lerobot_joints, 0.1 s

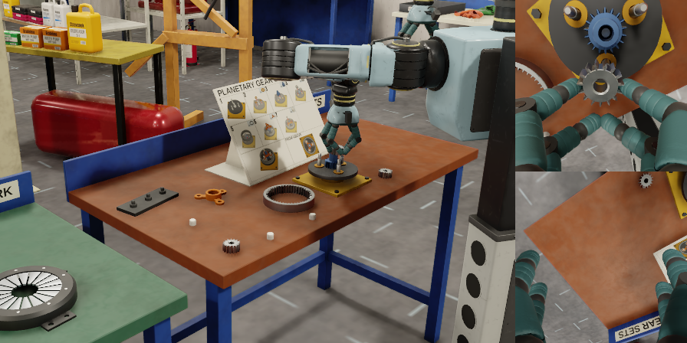R joints 115 11 -104 55 -66 97 132, 565 -79 363, 0 0 -100, 0 100 0, 112, tips 19 -66 131, 19 66 131, -19 66 131, -19 -66 131. L joints 91 66 -108 124 80 -76 147, 384 238 124, 0 1 -100, -4 -100 -1, 33, tips 19 24 130, 19 -25 131, -19 -6 125, -19 7 125. Torso joints 741. Base. Camera -1178 924 723, 89 -25 -37, -27 -96 1
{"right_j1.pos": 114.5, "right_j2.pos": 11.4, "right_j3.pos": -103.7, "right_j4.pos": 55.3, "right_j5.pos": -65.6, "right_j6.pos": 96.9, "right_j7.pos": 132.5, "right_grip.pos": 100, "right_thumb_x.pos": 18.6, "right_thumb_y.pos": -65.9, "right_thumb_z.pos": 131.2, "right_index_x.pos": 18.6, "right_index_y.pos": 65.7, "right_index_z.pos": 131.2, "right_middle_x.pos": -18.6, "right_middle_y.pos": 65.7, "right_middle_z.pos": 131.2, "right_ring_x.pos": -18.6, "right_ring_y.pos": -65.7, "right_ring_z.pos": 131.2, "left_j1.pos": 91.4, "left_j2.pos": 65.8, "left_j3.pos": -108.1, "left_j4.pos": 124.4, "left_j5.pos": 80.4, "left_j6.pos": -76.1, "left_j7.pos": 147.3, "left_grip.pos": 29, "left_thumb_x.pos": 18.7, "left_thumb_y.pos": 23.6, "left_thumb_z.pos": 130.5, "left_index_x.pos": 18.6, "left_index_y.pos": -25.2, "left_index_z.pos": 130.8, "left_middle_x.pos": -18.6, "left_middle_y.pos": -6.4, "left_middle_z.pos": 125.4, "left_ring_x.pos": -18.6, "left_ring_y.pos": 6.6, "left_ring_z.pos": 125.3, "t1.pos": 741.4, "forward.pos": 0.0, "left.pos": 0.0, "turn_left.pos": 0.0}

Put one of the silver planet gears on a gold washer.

{"right_j1.pos": 114.5, "right_j2.pos": 11.5, "right_j3.pos": -103.6, "right_j4.pos": 55.4, "right_j5.pos": -65.6, "right_j6.pos": 96.9, "right_j7.pos": 132.6, "right_grip.pos": 100, "right_thumb_x.pos": 18.6, "right_thumb_y.pos": -65.8, "right_thumb_z.pos": 131.2, "right_index_x.pos": 18.6, "right_index_y.pos": 65.7, "right_index_z.pos": 131.2, "right_middle_x.pos": -18.6, "right_middle_y.pos": 65.7, "right_middle_z.pos": 131.2, "right_ring_x.pos": -18.6, "right_ring_y.pos": -65.7, "right_ring_z.pos": 131.2, "left_j1.pos": 90.6, "left_j2.pos": 64.4, "left_j3.pos": -108.0, "left_j4.pos": 123.6, "left_j5.pos": 80.3, "left_j6.pos": -75.4, "left_j7.pos": 148.5, "left_grip.pos": 16, "left_thumb_x.pos": 18.7, "left_thumb_y.pos": 9.6, "left_thumb_z.pos": 126.4, "left_index_x.pos": 18.6, "left_index_y.pos": -2.0, "left_index_z.pos": 122.4, "left_middle_x.pos": -18.6, "left_middle_y.pos": -3.6, "left_middle_z.pos": 124.0, "left_ring_x.pos": -18.6, "left_ring_y.pos": 3.5, "left_ring_z.pos": 123.8, "t1.pos": 741.4, "forward.pos": 0.0, "left.pos": -0.1, "turn_left.pos": 0.0}
